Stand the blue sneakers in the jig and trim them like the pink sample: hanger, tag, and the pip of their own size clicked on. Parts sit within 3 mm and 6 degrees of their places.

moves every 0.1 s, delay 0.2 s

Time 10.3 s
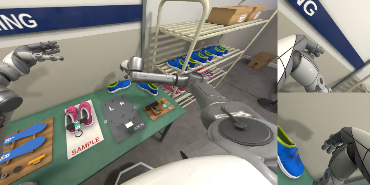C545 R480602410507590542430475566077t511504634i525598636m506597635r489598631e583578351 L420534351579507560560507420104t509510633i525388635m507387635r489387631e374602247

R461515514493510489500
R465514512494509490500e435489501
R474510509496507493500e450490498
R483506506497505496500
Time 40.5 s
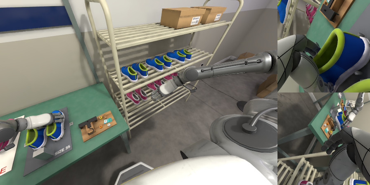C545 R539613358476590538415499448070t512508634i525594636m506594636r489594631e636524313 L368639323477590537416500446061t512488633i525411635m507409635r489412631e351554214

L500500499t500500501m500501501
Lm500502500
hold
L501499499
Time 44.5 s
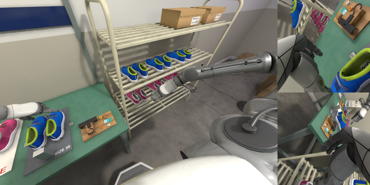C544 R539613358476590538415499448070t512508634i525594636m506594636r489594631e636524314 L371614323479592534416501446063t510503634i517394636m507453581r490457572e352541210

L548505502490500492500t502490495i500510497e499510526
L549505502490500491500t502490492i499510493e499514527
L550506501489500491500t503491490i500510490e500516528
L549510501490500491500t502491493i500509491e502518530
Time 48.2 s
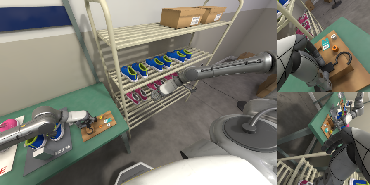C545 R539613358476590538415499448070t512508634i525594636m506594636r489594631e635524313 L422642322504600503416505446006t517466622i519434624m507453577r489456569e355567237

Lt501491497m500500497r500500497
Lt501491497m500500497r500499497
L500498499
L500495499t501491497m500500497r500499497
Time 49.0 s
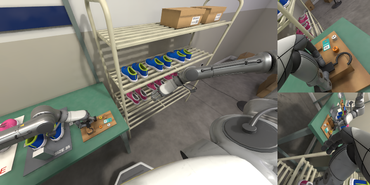C545 R539613358476590538415499448070t512508634i525594636m506594636r489594631e636524313 L422640322504600503416505446006t517466622i518434624m507453569r489455561e355566236

L475463483
L470467480
L465475477t501492497m500499499
L461484475
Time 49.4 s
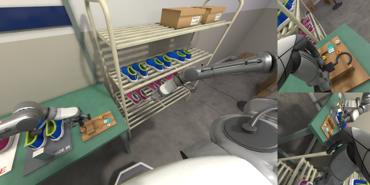C545 R539613358476590538415499448070t512508634i525594636m506594636r489594631e635524313 L416627318504600503416505446006t517466622i518434624m507452568r489453560e352555230

L459492474t500492497
L458498473t500492497e502479472
L457500472t500492497
L458500473t500492497
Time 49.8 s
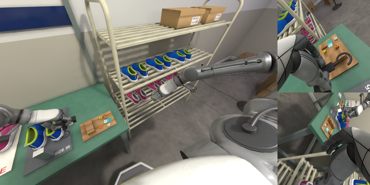C545 R539613358476590538415499448070t512508634i525594636m506594636r489594631e635524313 L401619308504600503416505446007t517466622i518434624m507451567r489453560e351544216

L459500473t500492497
L462501475t500492498
L470501480t500492498
L480500486t500492497
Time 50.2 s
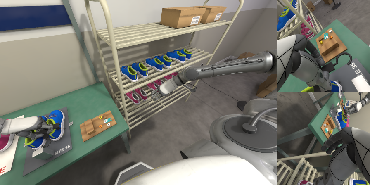C545 R539612358476590538415499448070t512508634i525594636m506594636r489594631e636524313 L381619296504600503416505446007t517466622i518434624m507451567r489453560e353535202

L490499493t500491497
Lt500491497
Lt500492497
Lt500492497
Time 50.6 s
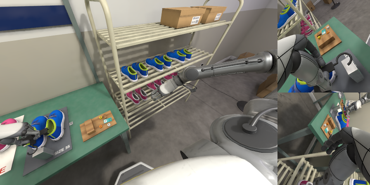C544 R539612359476590538415499448070t512508634i525594636m506594636r489594631e636524313 L374619291504600503416505446007t517466622i518434624m507451567r489453560e354533200

L501500499t500492497
L501502499498500498500t500492497
L501504500496500496500t500492497
L500507501495500496500t500492497i502509496
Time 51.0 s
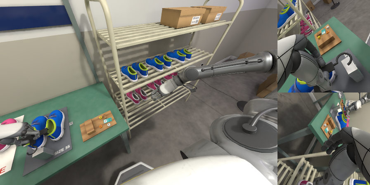C545 R539612358476590538415499448070t512508634i525594636m506594636r489594631e636524313 L374619291504600503416505446007t517466622i518434624m507451567r489453560e354533200

L500510500496500497500t500492498
L500512499498500498500t500492498
L500512499t500492497
L501511499t500491497
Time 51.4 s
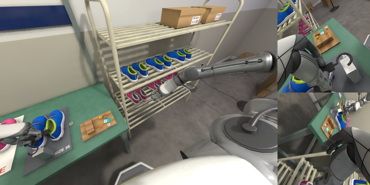C545 R539612358476590538415499448070t512508634i525594636m506594636r489594631e636524313 L374622291509599497416506446007t517466622i519434624m507451567r489453560e353537204

L501508499t500491497
L500504499t500491497
Lt500491497
Lt500491497
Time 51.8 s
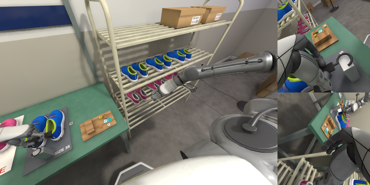C545 R539612358476590538415499448070t512508634i525594636m506594636r489594631e636524313 L374627291510599496416507445007t517466622i519434624m507451567r489453560e352540205

Lt500491497
Lt500494498i501506497
Lt500498499i500502499
Lt500501500i500499500
hold
Lt500501500i500498500
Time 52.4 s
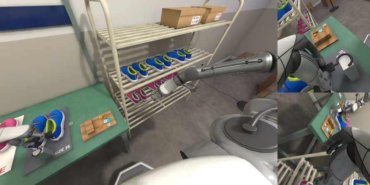C545 R539612358476590538415499448070t512508634i525594636m506594636r489594631e636524313 L374627291510599496416507445008t517466622i519434624m507451567r489453560e352540205

Lt500502500i500498500m500500501
Lt499505500i499495500m500501506r500502505
Lt499508500i499492500m500502508
Lt499506500m500502508r500501506
Lt500503500i499497499m500500506r500501506
Lm500500504r500501505
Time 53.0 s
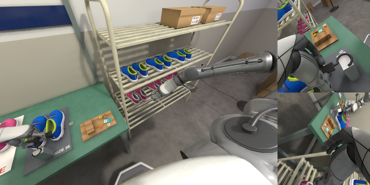C545 R539612358476590538415499448070t512508634i525594636m506594636r489594631e636524313 L374627291510599496416507445017t516473622i518427624m507453574r489455565e352540205

Lr500501503
Lm500500501
Lm500500501r500500501
hold
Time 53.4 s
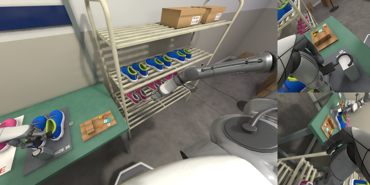C545 R539612358476590538415499448070t512508634i525594636m506594636r489594631e636524313 L374627291510599496416507445019t516474622i517425623m507453580r489456571e352540205

hold
L501489499
L502480500500501500500t500502500i500498500
L510477504500506500500t500503500i500497500
L520482509500512500500e497503517
L527491515500516500500e496510526
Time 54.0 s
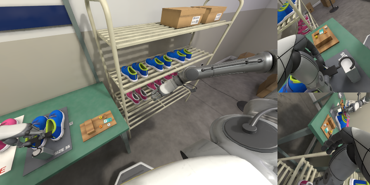C544 R539612358476590538415499448070t512508634i525594636m506594636r489594631e636524313 L374623291510599496416506447020t515475622i517424623m507453580r489456571e353538204

L530499517499518500500
L533503517499520500500
L533502517500520500500
L533502516500520500500
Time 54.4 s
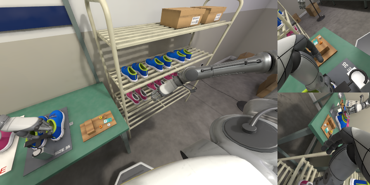C545 R539613358476590538415499448070t512508634i525594636m506594636r489594631e635524314 L385620297509599493406506468023t515477622i517422623m507453580r489456571e351542213

L533502516500519501500
L533502516500519500500
L533503516500520500500e508516545
L533502517500520500500e510514545
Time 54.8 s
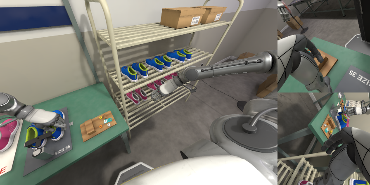C545 R539613358476590538415499448070t512508634i525594636m506594636r489594631e636524313 L399622304506599491400505496023t515477622i517422623m507453580r489456571e351551228

L532502517500519501500e513514546
L533502517500519500500e516513547
L533503516500520500500
L533503516500520500500
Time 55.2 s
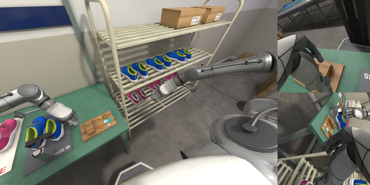C545 R539613358476590538415499448070t512508634i525594636m506594636r489594631e636524313 L414623313502599489404505528023t515477622i517422623m507453580r489456571e357558250

L532502516500520501500
L532502516500519501500
L532502516500519500500
L533502516500520500500
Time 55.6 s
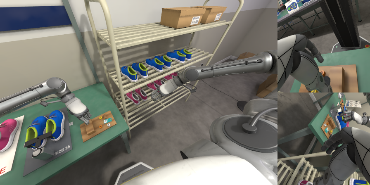C545 R539613358476590538415499448070t512508634i525594636m506594636r489594631e635524313 L427624320498599488416505554023t515477622i517422623m507453580r489456571e366563268

L532503515500520501500
L533506516500520501500e537503540
L532510516500519500500
L531519515500518500500
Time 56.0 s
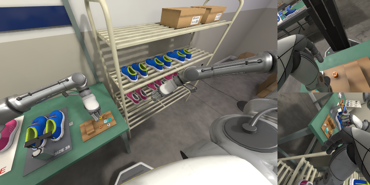C545 R539613358476590538415499448070t512508634i525594636m506594636r489594631e635524313 L439626326495599489432505573023t515477622i517422623m507453580r489456571e376565281

L529527514501516500500
L522527510501512500500
L513521505501508500500
L505511501
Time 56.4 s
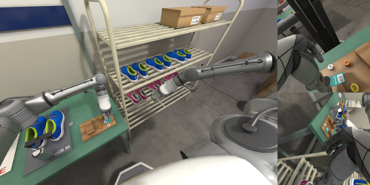C545 R539613358476590538415499448070t512508634i525594636m506594636r489594631e635524313 L451635333493599490452506588023t515477622i517422623m507453580r489456571e392570295

hold
L500499499
hold
L500501499500500500500
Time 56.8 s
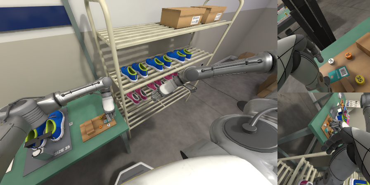C545 R539613358476590538415499448070t512508634i525594636m506594636r489594631e635524313 L454639334492599490457505590023t515477622i517422623m507453580r489456571e398573297

L500508500
L500516501500501501500
L500519501500502501500
L500518500
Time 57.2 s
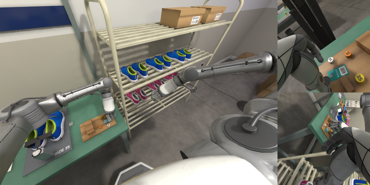C545 R539613358476590538415499448070t512508634i525594636m506594636r489594631e635524313 L454641334492599490457505590023t515477622i517422623m507453580r489456571e398574297

L500514498
L499510498
L499505498
hold
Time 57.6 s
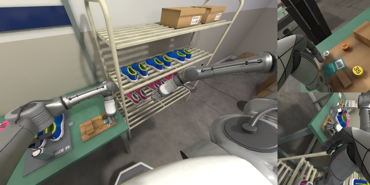C545 R539613358476590538415499448070t512508634i525594636m506594636r489594631e635524313 L454648334491599490458505591023t515477622i517422623m507453580r489456571e401578298

Lt500498500i500502500
Lt501495500i500505500
hold
L499500498t501496500i501505500
Lt501496501i501505500
